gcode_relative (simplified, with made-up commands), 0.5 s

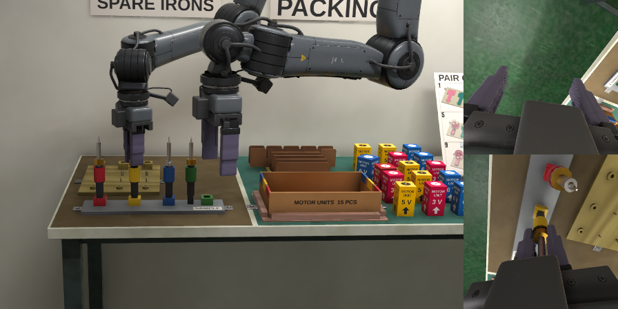R 469 -89 118, 0 0 -100, 22 -97 0, 21. L 383 253 205, 0 0 -100, 0 -100 0, 94. Base. Camera 736 1310 528, -32 -91 -27, -94 33 3

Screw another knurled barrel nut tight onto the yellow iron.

T1 G91 G1 X-0.6 Y-0.1 Z0.0 A-0.1 B0.0 C-43.0 S14.1
